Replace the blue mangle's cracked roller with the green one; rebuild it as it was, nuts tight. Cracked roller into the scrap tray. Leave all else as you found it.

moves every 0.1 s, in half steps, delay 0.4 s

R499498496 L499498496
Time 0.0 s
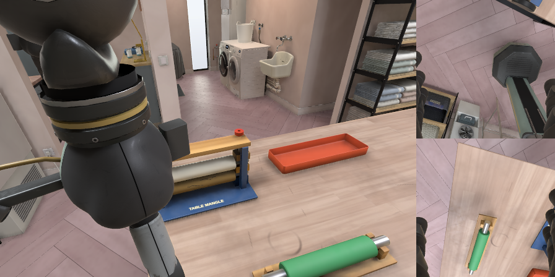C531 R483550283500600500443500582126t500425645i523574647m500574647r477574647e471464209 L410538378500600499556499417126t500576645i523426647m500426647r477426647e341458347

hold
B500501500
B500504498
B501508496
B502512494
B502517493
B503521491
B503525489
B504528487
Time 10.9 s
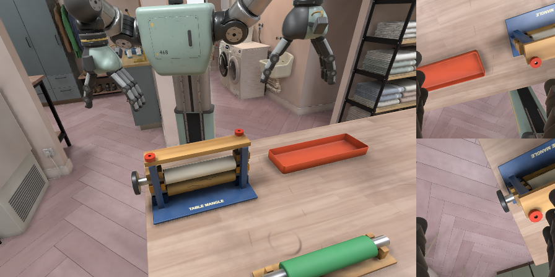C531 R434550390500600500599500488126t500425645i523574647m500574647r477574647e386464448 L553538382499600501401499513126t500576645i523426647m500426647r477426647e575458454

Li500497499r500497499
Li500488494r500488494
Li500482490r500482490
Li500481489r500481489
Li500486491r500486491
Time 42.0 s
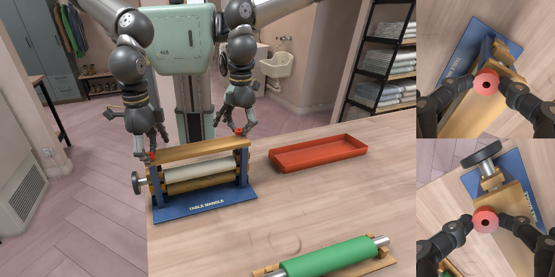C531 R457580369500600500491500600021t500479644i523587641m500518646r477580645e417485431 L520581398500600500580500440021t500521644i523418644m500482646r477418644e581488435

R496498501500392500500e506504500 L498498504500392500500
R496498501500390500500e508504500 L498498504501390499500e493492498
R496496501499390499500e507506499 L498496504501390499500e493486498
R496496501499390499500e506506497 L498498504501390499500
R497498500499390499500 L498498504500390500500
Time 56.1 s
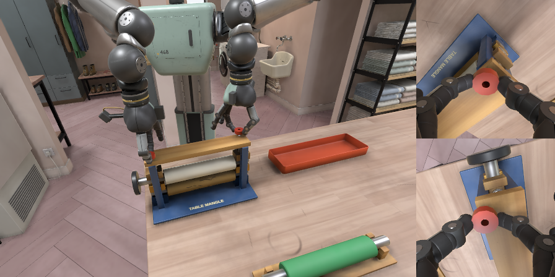C531 R457579369500600501471499596021t500479644i523578645m500518646r477580644e418485431 L520580397500600500591500458021t500521644i523422645m500482646r477421645e581487435

R496498501499390499500e506508497 L498496504500390500500e499502499
R497498500500390500500e507506499 L500498503501390499500
R497498500500390500500 L500498503501390499500
R499498501499388499500e514486506 L500498503500390500500
R499498501499398499500 L500498503500398500500
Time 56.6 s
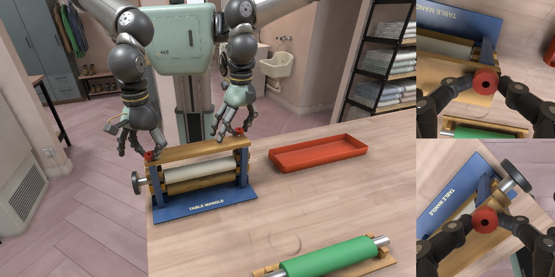C531 R457579369500600500403500523021t500479644i523578645m500518646r477578645e417485432 L520580397500600500582500557021t500521644i523422645m500482646r477421645e581487436

R499494501499438499500 L497494503500436500500e496496498
R499490501500478500500 L497492503
hold
hold
hold
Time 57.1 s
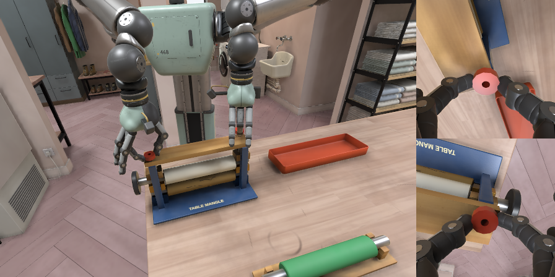C531 R457579368500600500426500433021t500479644i523578645m500518646r477578645e419481433 L520580397500600500499500600021t500521644i523422645m500482646r477421645e581489435

hold
hold
R497496506
R497496508
hold
hold
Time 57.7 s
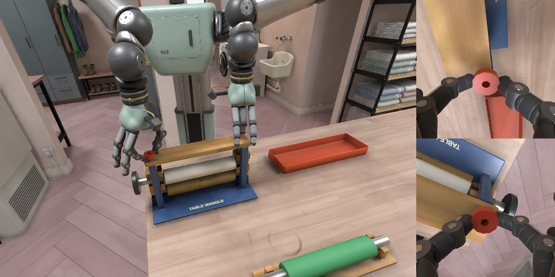C531 R457578368500600500429500430021t500479644i523578645m500518646r477578645e419480434 L520579397499600500495500600021t500521644i523422645m500482646r477421645e581488436

hold
R497488503 L497488503
R497478503 L497476503e491482503
R497470511 L495460510500506500500e488462511
R495468521500504500500 L489448518500516500500e490456515
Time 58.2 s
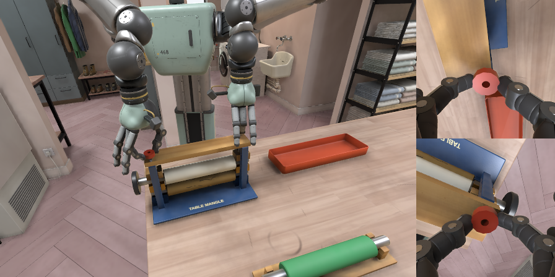C531 R457578369500600500429500430021t500479644i523578645m500518646r477578645e419480434 L520579397499600500495500600021t500521644i523422645m500482646r477421645e581488436

R490480534500510500500 L483450532500528500500e492466512
R490498545499516499500 L477464543500536500500e494478508
R488522560500528500500 L470482555500544500500e494486505
R486540573500540500500 L467498561500548500500e492492500
R484554580500548500500 L468516557500548500500e488498492
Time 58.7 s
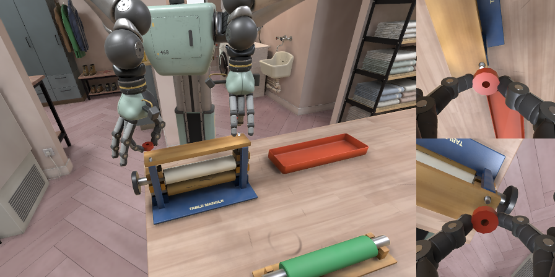C531 R456572372499600500426499433021t500479644i523578645m500518646r477578645e416475436 L519569401500600500507500600021t500521644i523422645m500482646r477421645e580479439

R484560580500552500500 L473536550500548500500
R486566582501554499500 L477564543500556500500
R486568579501554499500 L482584536500566500500
R486568576501552501500 L486596526500570500500
R486568576501554501500 L489600521500570500500
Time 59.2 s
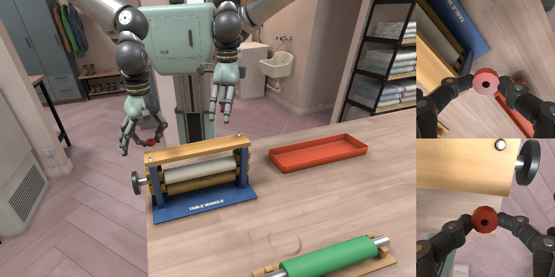C531 R452583391500600499406499465021t500479644i523578645m500518646r477578645e400478435 L511571415500600500549500587021t500521644i523422645m500482646r477421645e579478439

R487570575500554500500 L494600517500562500500
R487574572500552500500 L495602513500550500500
R489578562500548500500 L498598510500530500500
R491578552500544500500 L500592506e495582477
R493566537500530500500 L498574504e501582486
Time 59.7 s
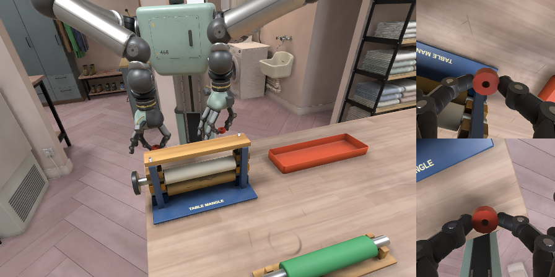C531 R449603412500600500401500516021t500479644i523578645m500518646r477578645e390491432 L508598422500600501591500541021t500521644i523422645m500482646r477421645e573491428

R496554523500516500500 L501560504
R498536510 L500540503497500500500
R497526506 L500532503
R498518504500500500500 L499526501
R499510501t500515494m500476489 L499522501
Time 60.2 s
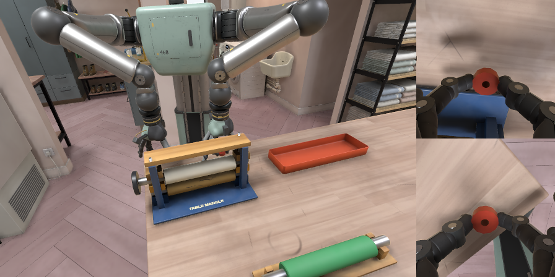C531 R447623423500600500412500547021t500479644i523578645m500518646r477578645e389506429 L507621423500600501596500529021t500521644i523422645m500482646r477421645e570510422

R500506500t500505498m500491497 L500516503
R500506503t500499500m500500501 L500510503t500486495i500501500m500523490
Rm500501500 L500506503t500495499i500501500m500508498
L500504503t500501500i500499500m500500501
Rt500499500m500500499 L499502501i500499500m500499500
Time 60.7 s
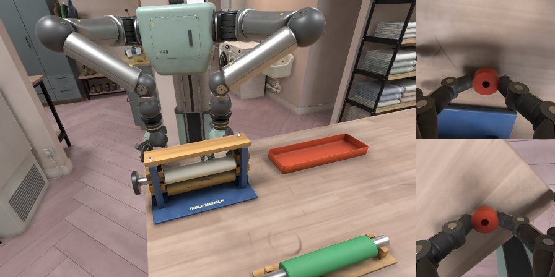C531 R447627424500600500412500548021t500479644i523578645m500518646r477578645e389510428 L507628423500600500596500528021t500521644i523422645m500482646r477421645e569514421

R499498501t500497500m500502499 Lt500500499
Rt500492500i500508496m500508499r500508496 Lt500500499m500499499
Rt500489500i500514492m500511500r500514492 Lt500502500m500497500
Rt500492500i500519488m500509500r500514492 Lt500507500i500492496m500492500r500492496
Rt500497500i500515490m500504500r500513492 Lt500511501i500486492m500488500r500487492
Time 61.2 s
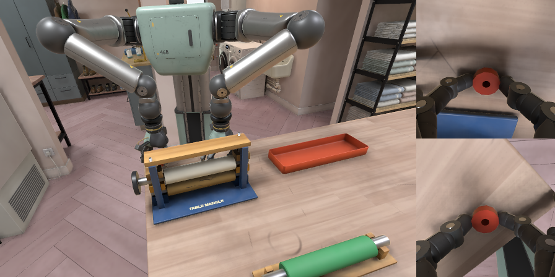C531 R447628424500600500412500548026t500477645i523578645m500520647r477578645e389511428 L507630423500600500596500528025t500523644i523421645m500480647r477421645e569516421

Ri500511492r500510493 Lt500508501i500486492m500487500r500488493
Ri500507495r500509494 Li500487491m500490500r500490493
Rr500506495 Li500489492m500493500r500490493
R500500500i500502498 Li500492493m500498500r500492493
Rr500502498 Li500495496m500501501r500491493
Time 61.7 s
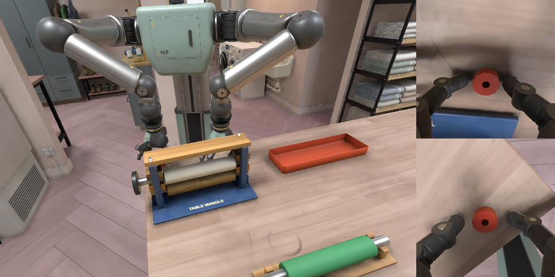C531 R447628424500600500412500548045t500468645i523598633m500530646r477596635e389511428 L507630423500600500596500528043t500531645i523410639m500470646r477410639e569516421

Ri500502498 Lt500493499m500509499r500495495
Ri500504497 Lt500485496i500501501m500522495r500499499
Lt500478493i500505504m500533489r500506505
R499494501i500502498 L500496503t500505501i500498498m500496502r500498498
R499488501 L498488504t500511502m500487504
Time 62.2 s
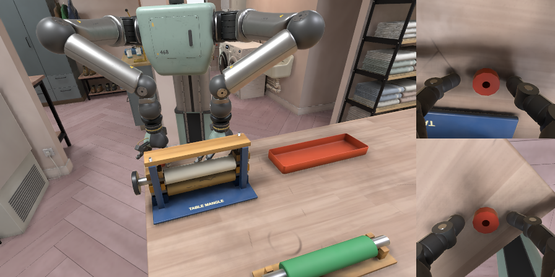C531 R447628424500600500412500548045t500468645i523600632m500530646r477602629e390511428 L507630423500600500596500528047t500531645i523399631m500467646r477400631e569516421

R500478503t500496500m500504500e501480501 L497476503t500510503
R500466503t500493500m500507500 L499464501t500508501m500492501
R496450498500506500500t500493500m500507500 L499448501500504500500t500508500m500493500
R489436491500514500500 L496430501500514500500t500509500m500492500e507450507
R479434481499528501500 L493414495500530500500t500511500m500490500
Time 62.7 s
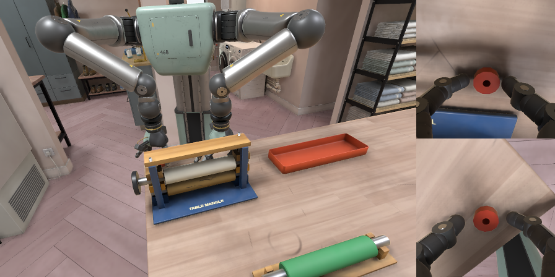C531 R447627424500600500412500548045t500468645i523603629m500531646r477602629e389510428 L507628423500600500596500528039t500529644i523398630m500472646r477399630e569515421

R474440472500546500500 L492404491500552500500t500509500m500491500
R467446465500558500500 L488400484500564500500
R462446456500568500500 L485398475500570500500e497432517
R461450452500572500500 L480402464500572500500t500502500e490432515
R458454452501572501500 L476410454500570500500
